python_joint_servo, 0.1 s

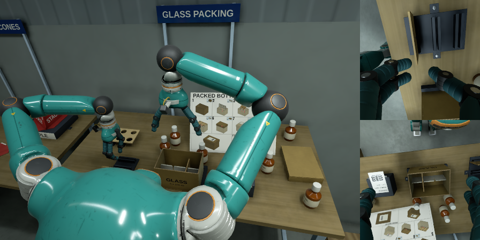R joints 111 50 -48 111 124 -112 7, 294 -77 1223, 0 0 -100, 0 100 0, 126, tips 0 -75 146, 12 74 147, -12 74 147. L joints 94 79 -76 129 -77 84 64, 339 217 1013, -1 -1 -100, 99 -11 -1, 24, tips 0 21 145, 12 -20 146, -12 -20 146. Torso joints 485. Base. Camera -282 -295 1681, 78 27 -57, 29 -96 -6
right.servo_j([1.944, 0.877, -0.838, 1.934, 2.156, -1.951, 0.114])
right.gripper.move(0.126)
right.move_thumb(0.000, -0.075, 0.146)
right.move_index(0.012, 0.074, 0.147)
right.move_middle(-0.012, 0.074, 0.147)
left.servo_j([1.645, 1.375, -1.321, 2.254, -1.343, 1.462, 1.112])
left.gripper.move(0.024)
left.move_thumb(0.000, 0.021, 0.145)
left.move_index(0.012, -0.020, 0.146)
left.move_middle(-0.012, -0.020, 0.146)
torso.move(0.485)
base.move(0.000, 0.000, 0.000)

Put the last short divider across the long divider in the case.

right.servo_j([1.945, 0.877, -0.837, 1.934, 2.156, -1.952, 0.114])
left.servo_j([1.608, 1.514, -1.315, 2.298, -1.334, 1.457, 1.139])
